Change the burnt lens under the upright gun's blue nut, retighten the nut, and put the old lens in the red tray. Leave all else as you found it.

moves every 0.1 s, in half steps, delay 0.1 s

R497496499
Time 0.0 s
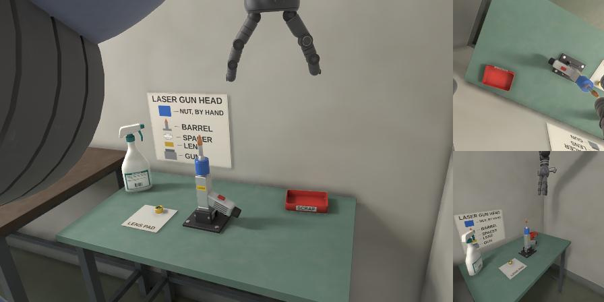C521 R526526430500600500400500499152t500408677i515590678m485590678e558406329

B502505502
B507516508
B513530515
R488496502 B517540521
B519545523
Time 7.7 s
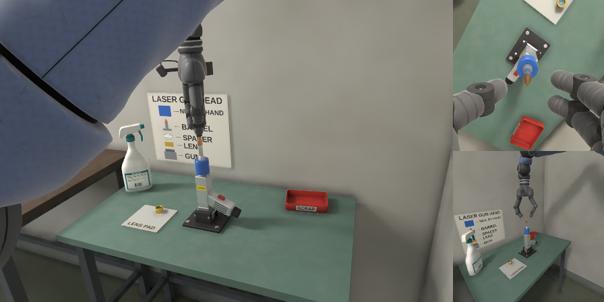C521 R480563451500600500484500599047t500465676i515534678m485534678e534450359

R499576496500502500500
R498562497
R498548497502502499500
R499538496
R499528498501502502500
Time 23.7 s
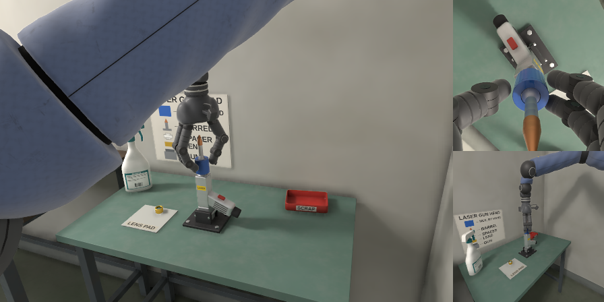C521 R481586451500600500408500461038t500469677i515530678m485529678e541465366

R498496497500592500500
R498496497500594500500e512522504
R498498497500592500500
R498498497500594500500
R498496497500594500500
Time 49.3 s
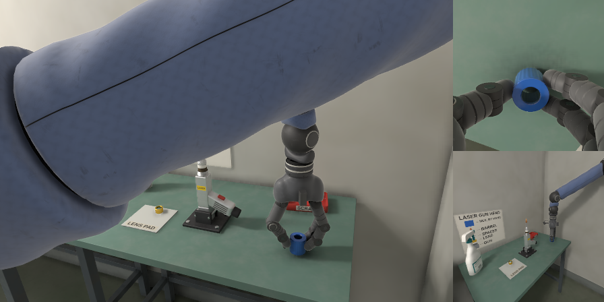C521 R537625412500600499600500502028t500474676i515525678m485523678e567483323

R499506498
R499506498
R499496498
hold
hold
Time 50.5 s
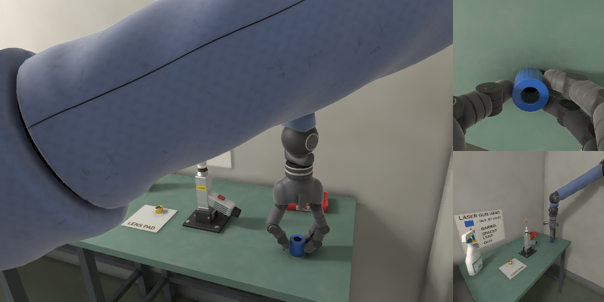C521 R537627412500600499600500502029t500473677i515525678m485524678e567484324

R498478497t500497500i500504500m500504500
R497456499t500497500i500504500m500504500
R494430502
R489410505m500502500
R474406515501498497500t500499500m500502500
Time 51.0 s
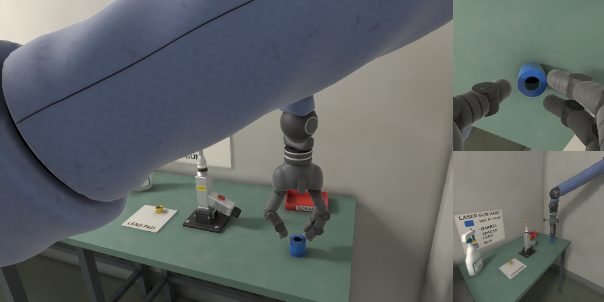C521 R536615413500600500600500502037t500469677i515530679m485529678e565478321

R457414526
R442426536
R435434543
R432438542
R430436544500500500500
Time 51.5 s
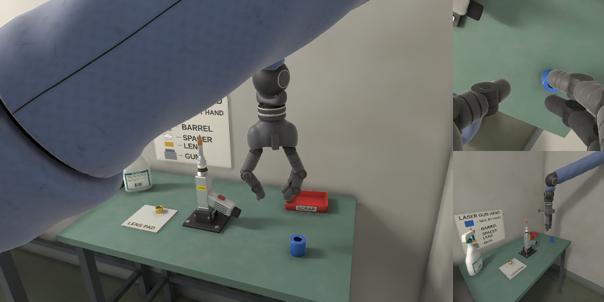C521 R522594422501600500600499502039t500469677i515530679m485530678e558466326

R429436542
R429436542
R430436544
R430438544500500500500
R430438544
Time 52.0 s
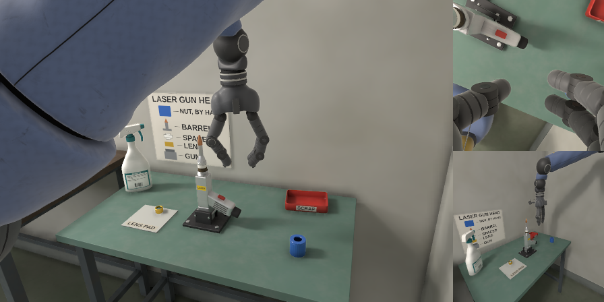C521 R503577434502600500600498502039t500469677i515530679m485530678e546452340

R430436544
R432436542
R431440541
R439460538502500499500e475500545
R449486531e496522548
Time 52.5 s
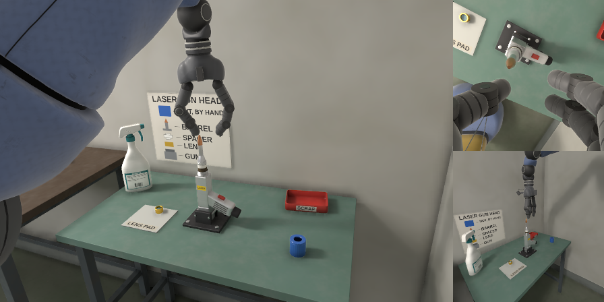C521 R485561447503600500600497502039t500469677i515530679m485530678e529439351

R472534519e507532543
R491570504
R498586497
R498582497
R498560497
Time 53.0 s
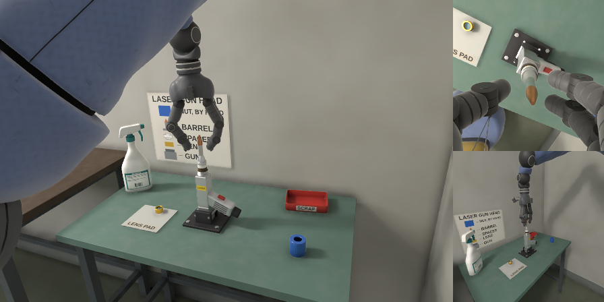C521 R479576451504600500600496502039t500469677i515530679m485530678e529446362

R499534498
R499512498
R499500498
hold
hold
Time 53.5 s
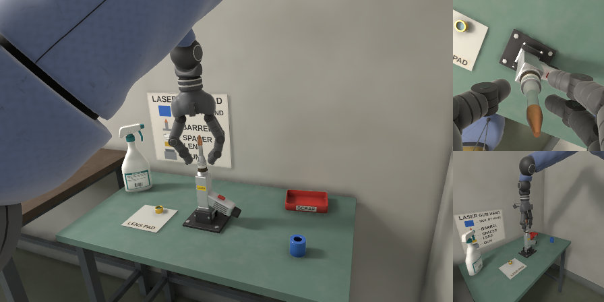C521 R479583451503600500600497502039t500469677i515530679m485530678e530450366

hold
R498498497
R499498496
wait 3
Rt500506500i500494500m500495500
hold
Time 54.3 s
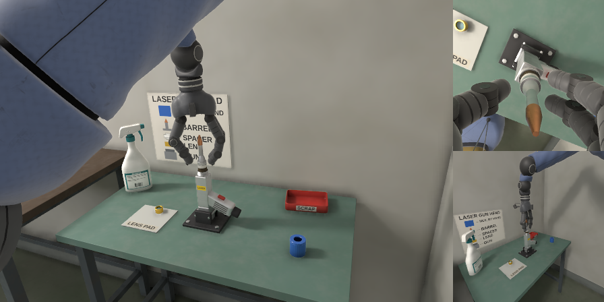C521 R480583450503600500600497502039t500469677i515530679m485530678e531451366

R499498498t500506500i500494500m500495500
Rt500506500i500494500m500495500
Rt500506500i500494500m500495500
Rt500506500i500494500m500495500
Rt500506500i500494500m500495500
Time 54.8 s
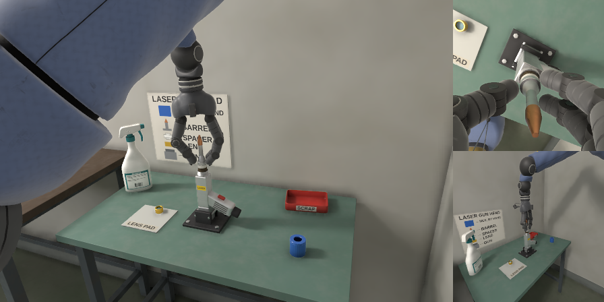C521 R480583451503600500600497502020t500479677i515521679m485522678e531451366

Rt500506500i500494500m500495500
Rt500501500i500498500m500495500
Ri500499499m500494500
Rm500494500
Rt500502499i500497499m500499500
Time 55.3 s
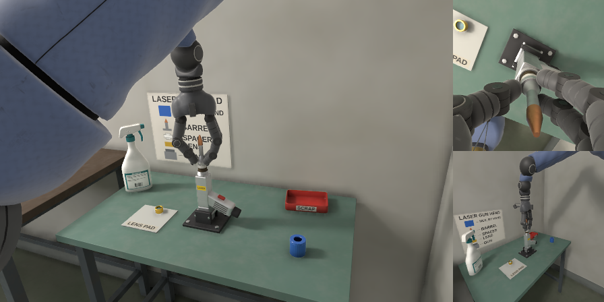C521 R480583450503600500600497502013t500481677i515518679m485516679e531451366

Rt500507498i500494499m500498499
R499494498t500508497i500494498m500498498
R499490498m500497498
R498488497m500496498
R496486498
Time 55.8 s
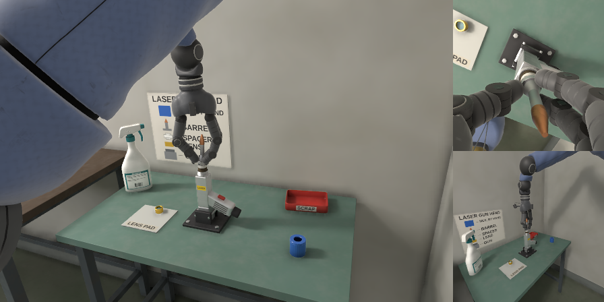C521 R480582450503600500600497502009t500483676i515516678m485514678e531450365

R497484499m500497499
R499488498
hold
R499496498i500495499
hold
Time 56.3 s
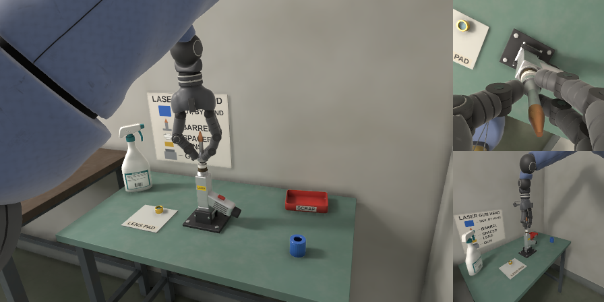C521 R480580450503600500600497502008t500484676i515516678m485514677e530449364

R498492497
R498476497e506502494
R500462493
R511468469
R521486445
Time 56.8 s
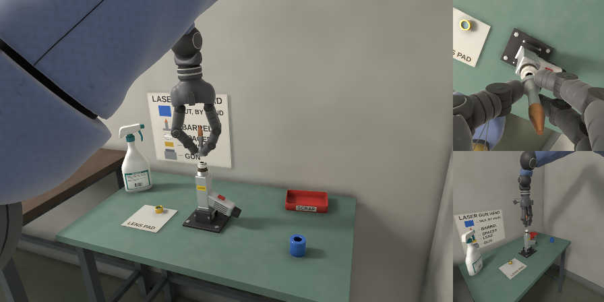C521 R480575449503600500600497502008t500484676i515515679m485514677e531448362

R530522432
R530552430
R529566431
R529566431499500498500e555556471
R529566428
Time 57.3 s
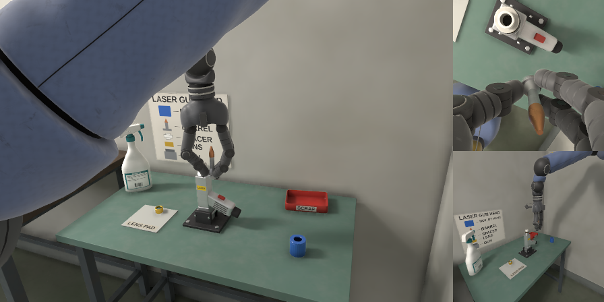C521 R488587431503600500600497502008t500484676i515515679m485514677e543455350

R528564429
R525570433
R524574441
R520580451
R515586461
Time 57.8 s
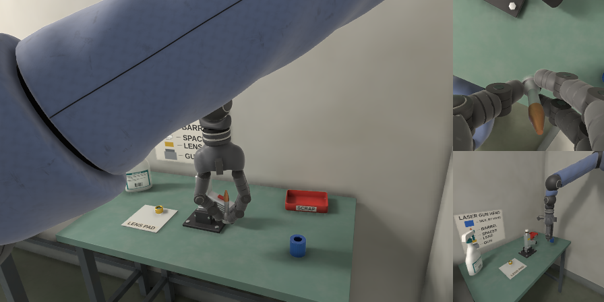C521 R496608413503600500600497502008t500484676i515515679m485514677e557472341

R510582475
R503572483501500497500
R500548493
R499524498
R499512498
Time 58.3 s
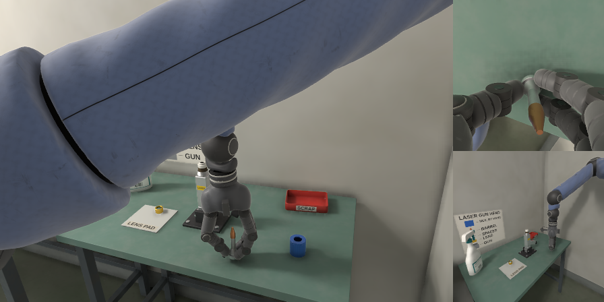C521 R498627408505600500600495502008t500484676i515515679m485514677e561484345

R499508498
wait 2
R499500498
hold
Rt500503500i500497499m500498500
Rt500501500i500499500m500499500
R499498498t500499500i500501500m500501500
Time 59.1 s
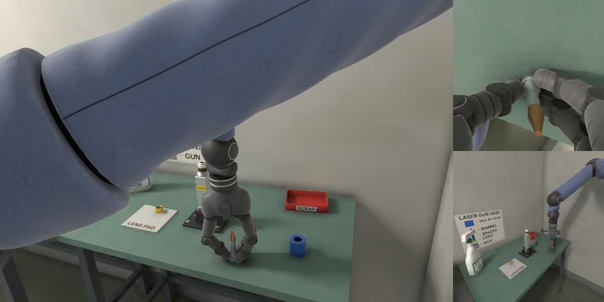C521 R498629408505600500600495502008t500484676i515515678m485513677e562485346

Rt500498500i500502500m500502500
R499496498t500496500i500504500m500504500
R499480498t500495500i500505500m500505500
R499458498t500492500i500509500m500510500
R496432498t500494500i500506500
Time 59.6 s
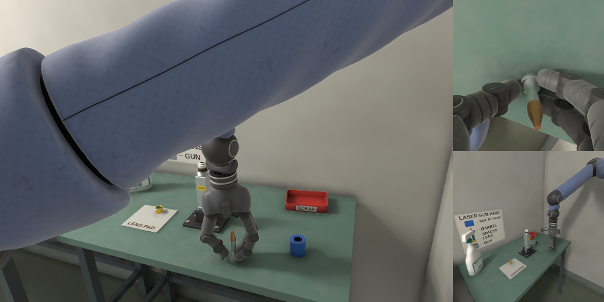C521 R498626408504600500600496502017t500479676i515520678m485518677e562485345

R496410498m500505501
R498400501
R496400508498500501500e493462464
R488408525
R479420548
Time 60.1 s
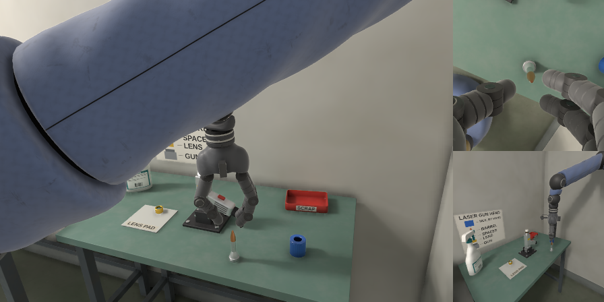C521 R497602410504600501600496502027t500474677i515524678m485524678e560474335

R467438567
R462452577
R461458583
R463460582501500502500
R463460585502500503500
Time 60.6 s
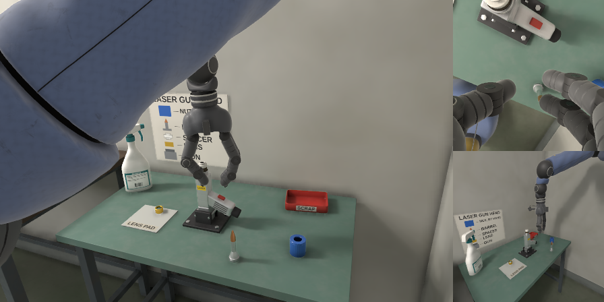C521 R488587430504600499600496502027t500474677i515525679m485524678e546457348

R463462582
R467470570
R473482556
R483512533
R493542512e505530530
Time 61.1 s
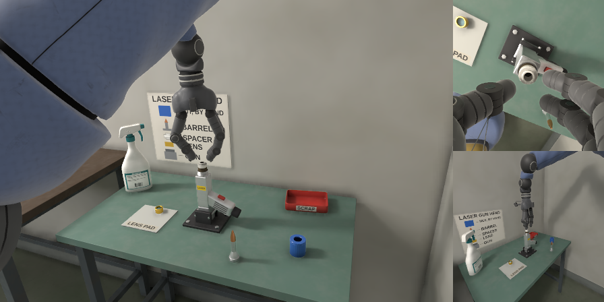C521 R480580450503600499600497502027t500474677i515525679m485524678e531449363

R500544500
R501530497
R498514497
hold
hold
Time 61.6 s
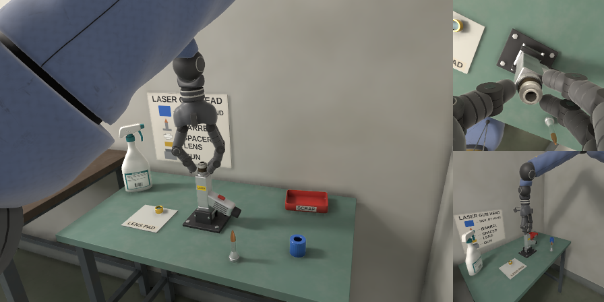C521 R480590451503600500600497502027t500474677i515525679m485524678e532454368

hold
Rt500504500i500495500m500495500
R498498497t500505500i500494500m500494500
Rt500505500i500494500
Rt500505500i500494500m500494500
Rt500501500i500494500m500494500
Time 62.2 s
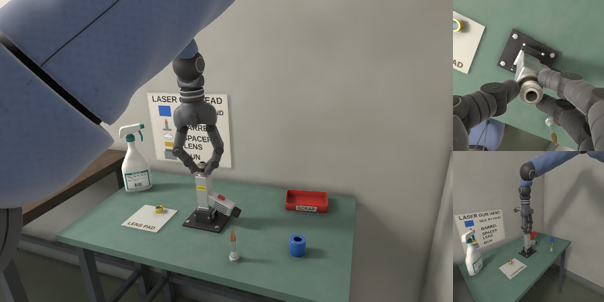C521 R480590450503600500600497502018t500479677i515519679m485519678e532454368

R499494498t500499500i500499500m500494500
R499486498t500503499i500497499m500498499
R496474501t500508498i500495498m500497498
R486466512t500509497i500494498
R475470528t500507498i500495498
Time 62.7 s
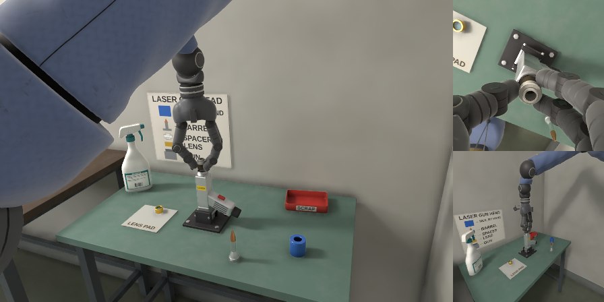C521 R479586451503600500600497502014t500480677i515517679m485516678e531453367

R463498549i500494498m500495498
R453528562t500506498
R447540569e450524584
R447542569t500508497i500493497m500495498e450530581
R448546566i500492497m500494498e448534577
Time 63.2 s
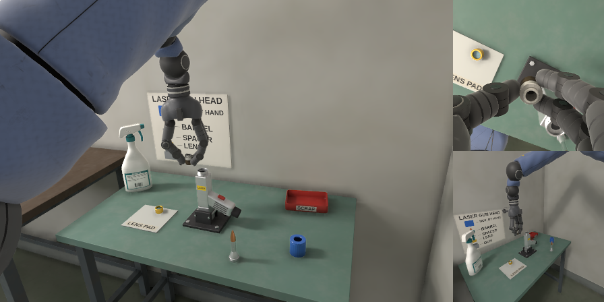C521 R468590467503600499600497502014t500480677i515517679m485516678e519452382

R450554562t500509497
R457564555
R463574549e468558567
R470582539e495582561
R482588527e504586553
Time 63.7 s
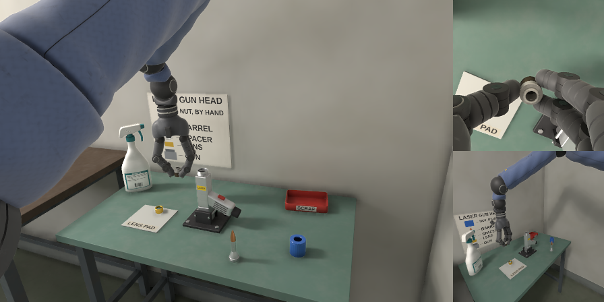C521 R456609483503600499600497502013t500481677i515517678m485516678e504462402

R490582514e499568542
R493568504
R497544499
R499524498501500502500
R499512498
